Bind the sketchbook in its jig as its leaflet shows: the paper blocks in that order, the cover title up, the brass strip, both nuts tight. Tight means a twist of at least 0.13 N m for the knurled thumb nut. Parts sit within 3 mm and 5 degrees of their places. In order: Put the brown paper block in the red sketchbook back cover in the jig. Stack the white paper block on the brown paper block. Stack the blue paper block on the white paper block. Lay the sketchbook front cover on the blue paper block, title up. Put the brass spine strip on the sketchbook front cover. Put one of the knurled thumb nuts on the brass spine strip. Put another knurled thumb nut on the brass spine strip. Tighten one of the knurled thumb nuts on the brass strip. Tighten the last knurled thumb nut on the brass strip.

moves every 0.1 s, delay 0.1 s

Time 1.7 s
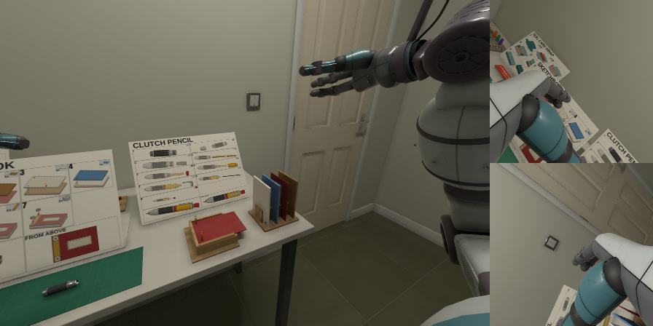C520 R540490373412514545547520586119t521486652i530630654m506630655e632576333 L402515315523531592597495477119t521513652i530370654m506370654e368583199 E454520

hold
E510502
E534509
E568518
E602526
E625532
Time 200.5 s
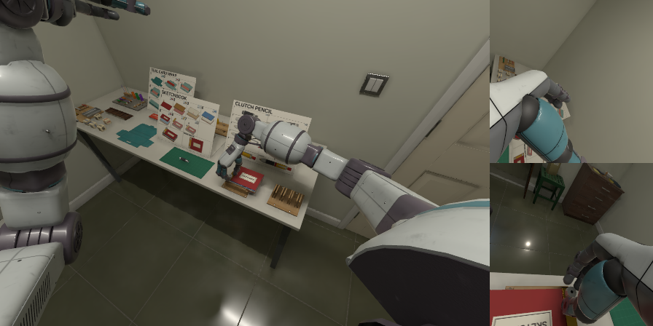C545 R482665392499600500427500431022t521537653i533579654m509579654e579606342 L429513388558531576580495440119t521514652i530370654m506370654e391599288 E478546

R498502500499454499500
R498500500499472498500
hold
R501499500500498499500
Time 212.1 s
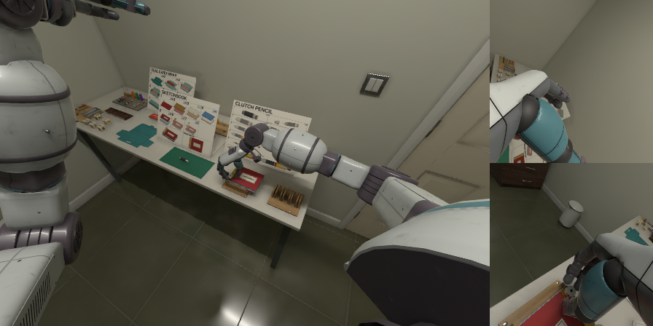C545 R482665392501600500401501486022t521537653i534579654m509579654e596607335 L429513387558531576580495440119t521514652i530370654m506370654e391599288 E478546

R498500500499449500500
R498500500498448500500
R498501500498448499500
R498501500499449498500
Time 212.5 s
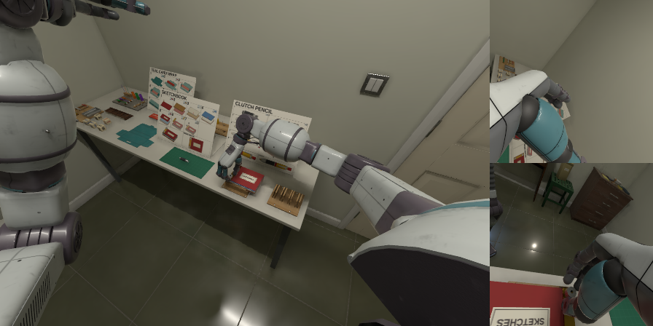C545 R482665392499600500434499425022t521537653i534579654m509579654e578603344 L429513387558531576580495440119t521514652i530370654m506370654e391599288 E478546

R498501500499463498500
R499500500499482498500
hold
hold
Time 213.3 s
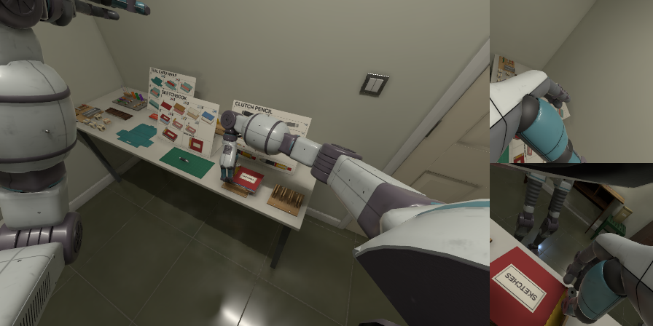C545 R482665392500600499470499405022t521537653i534579654m509579654e567601348 L429513387558530576580495440119t521514652i530370654m506370654e391599288 E478546

R499499500500501500500i500501500
Rt500504500i500497500m500496500
R500500500500502500500m500495500
R500501500500506500500m500495500
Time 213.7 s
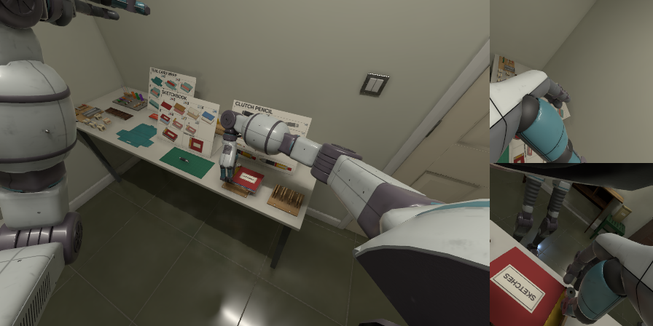C545 R482665392500600499469500405022t522537653i534579654m509578654e568601348 L429513387558530575580495440119t521514652i530370654m506370654e391599288 E478546

R500501500500522500500t500504500i500496500
R501500499501538500500t500504499i499499500m500498499
R503500499501548500500t501514495i499495498m500494497e550512479
R502500499500551501500t503523492i498491497m499490495
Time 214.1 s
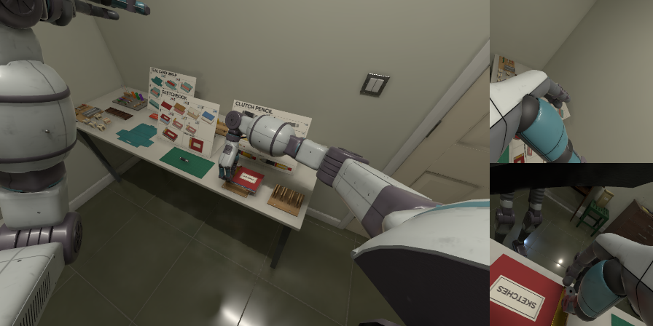C545 R482665392501600500444501417014t521540653i534575654m509574654e575603345 L429513387558530575580495440119t521514652i530370654m506370654e392600288 E478546

R501499499500551502500i499491497
R500500498501551502500i498490497m499490496
R500499498501548502500m500490496
R500499498501545502500t502519494
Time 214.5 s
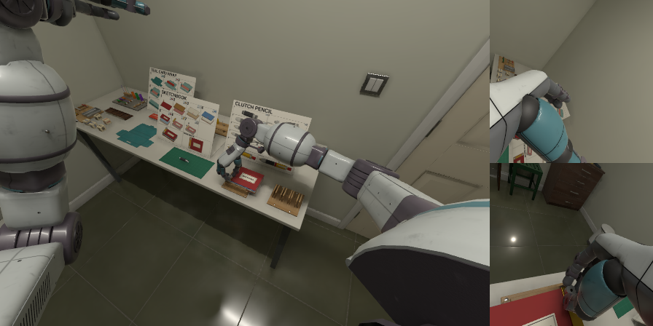C545 R482666392502600499404502473009t521544652i533574654m508572653e593607336 L429513387558530575580495440119t521514652i530370654m506370654e391599288 E478546

R499499498501542502500t502518494i499491497m500492497e522515475
R499499499501542501500t502516495i499492498e512523472
R499500499501543501500t502514495i499493498m500493497
R499499499502545500500t502512496i499495498m500494497
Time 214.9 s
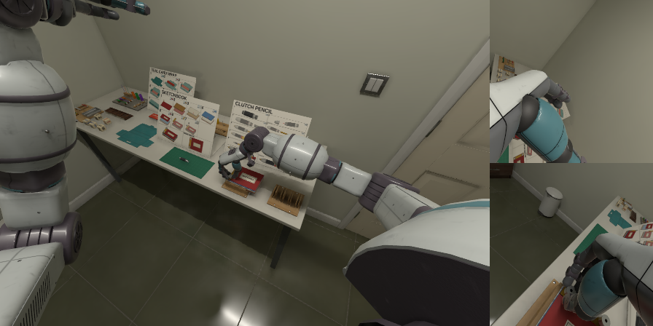C545 R482666391501600498408501539009t521544652i534574654m509572654e602615324 L429513388558530575580495440119t521514652i530370654m506370654e391599288 E478546

R499500498502546500500t502510497i499495498m500495498
R499500498501548500500t501510497
R499500499501550500500i499495499
R498500500501551499500
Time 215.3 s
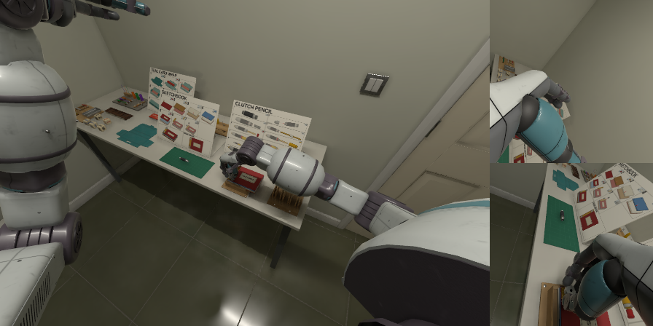C545 R482666391499600498450501587010t521543652i534574654m509572654e595628315 L429513388558530575580495440119t521514652i530370654m506370654e391600288 E478546

R498500500501551498500
R498500500501551498500
R498500500501552498500
R499500500501552498500t501509497i499496498e432516497
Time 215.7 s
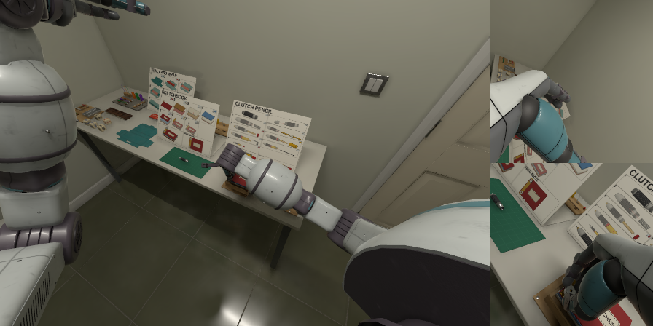C545 R482666392498600499510502600010t521543652i534574654m509572654e578638311 L429513388558530576580495440119t521514652i530370654m506370654e391600288 E478546

R499500500500548497500
R499500500500531497500t502508498m499496498
R499499500500513498500t502510497m499495498
Rt502513496i499495498m500494497
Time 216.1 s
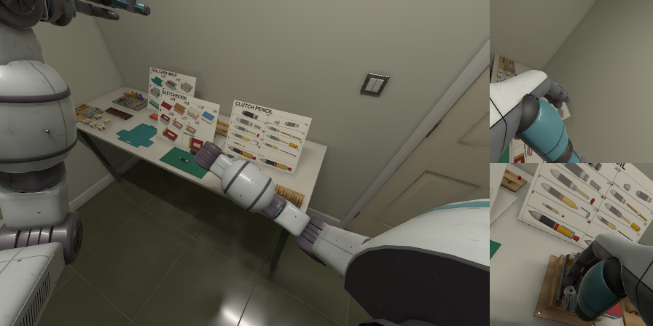C545 R482666391499600499565501576010t521543652i534574654m509572654e556643308 L429513387558530576580495440119t521514652i530370654m506370654e392599288 E478546

Rt502514496i499494498
Rt502515496i499493498m500493497
R500500500500500499500
Rt501511497i499495499m499495498
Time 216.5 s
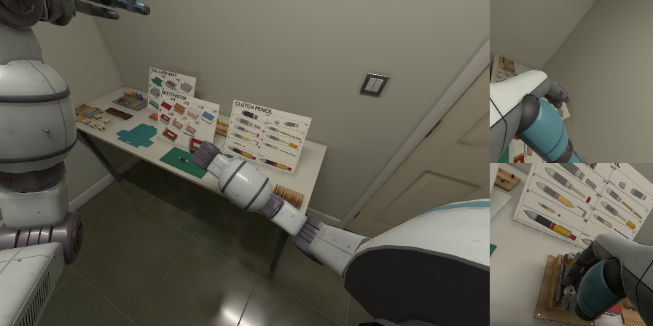C545 R481666392500600500567501574009t521543652i534574654m509572654e554643309 L429513387558530576580495440119t521514652i530370654m506370654e391599288 E478546

R500500500t500504499i499498499m500498499
R500500500500495500500t500499500i500501500m501500500
R501499500500479500500m501501500
R501498500500461500500t500499500i500501500e552491504
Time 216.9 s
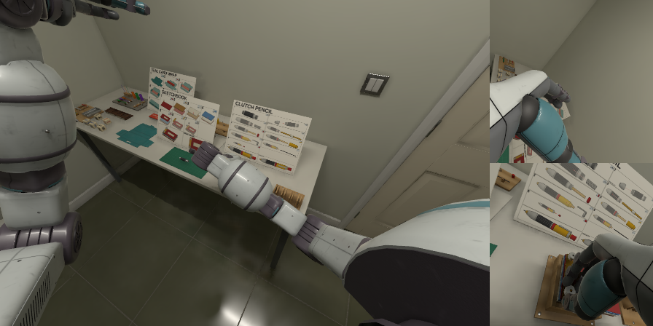C545 R481666391500600500565500576011t521542653i534575654m509573654e555643309 L429513387558530576580495440119t521514652i530370654m506370654e392599288 E478546

R501497500500451500500t500499500i500501500m500501500
R501497500500449501500t500498499i500503499m500503499
R501499499499449502500t500498499e564476508
R501500499499449502500i500501500
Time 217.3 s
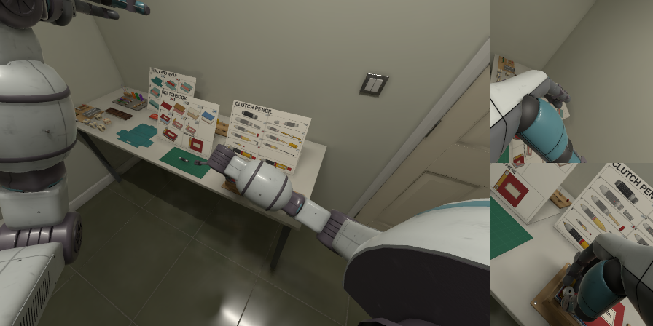C545 R481665392502600500511500599015t521540653i534576654m509574654e576638312 L429513388558530575580495440119t521514652i530370654m506370654e391600288 E478546

R501498500499448502500t500499500i500499500
R501499500499449502500
R501498501498451502500
R501499501498453502500i500499500m500499500
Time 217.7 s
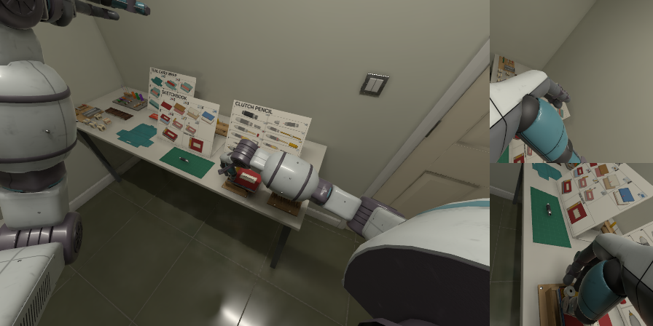C545 R482665391503600501443501582018t521539652i534577653m509577653e597625318 L429513388558530575580495440119t521514652i530370654m506370654e391600288 E478546

R501499501498454502500t500501500m500499501
R500499501498456502500
R500499501498457502500
R500499501498457501500
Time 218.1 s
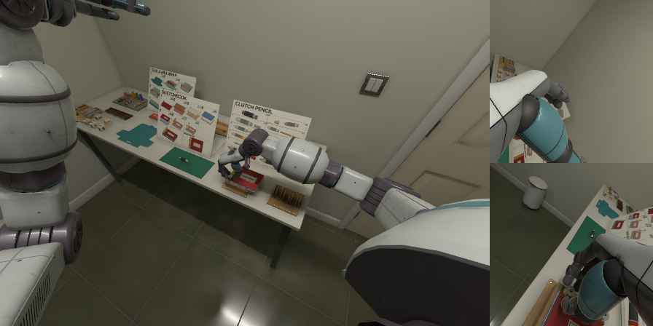C545 R482665391502600501403502525016t521539652i534576653m509576654e602611329 L429513388558531576580495440119t521514652i530370654m506370654e391600288 E478546

R500499501498455501500m499499500
R499499501498452500500
R498500501498450500500
R498500501498449500500m500499499
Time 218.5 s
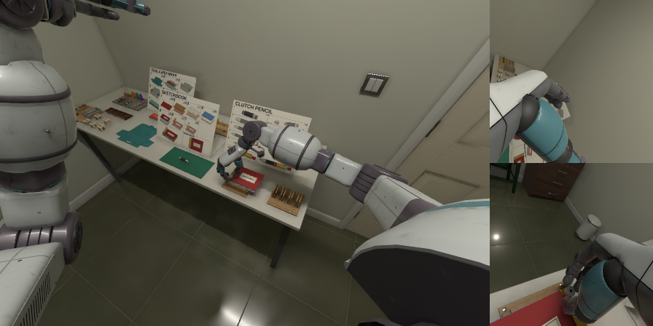C545 R482665392500600501404501471016t521539652i534576653m509576654e594608335 L429513388558531576580495440119t521514652i530370654m506370654e391600288 E478546

R499501500499449499500
R499501500499449499500
R499501500499453498500
R499500500499470498500m501500500
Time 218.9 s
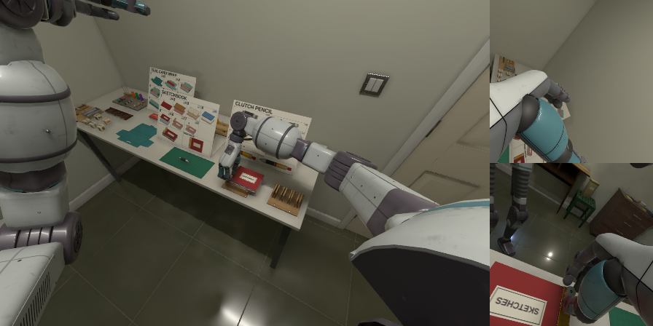C545 R482666392498600500454499411016t521539652i534576653m509575653e571603346 L429513388558531576580495440119t521514652i530370654m506370654e391600288 E478546

hold
Rm501501500
hold
Rt500497501i500504501m500502501
